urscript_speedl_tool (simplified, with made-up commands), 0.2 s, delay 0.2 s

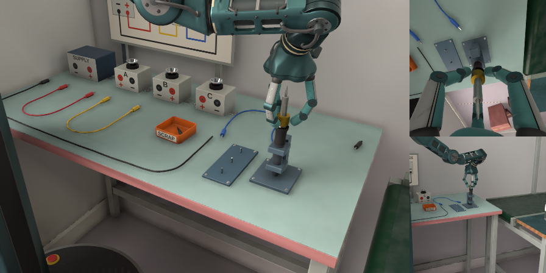R 169 360 701, 0 100 0, 27 0 -96, 30, tips 0 -24 153, 20 12 153, -21 12 153. Camera 1320, 1 51 86, 100 -2 0

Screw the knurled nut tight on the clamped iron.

speedl(in_tool([-0.002, 0.002, 0.000, 0.00, 0.00, 0.53]), a=5)
rq_move(240)
set_thumb([0.000, 0.011, -0.002])
set_index([0.000, 0.000, 0.000])
set_middle([0.000, 0.000, 0.000])
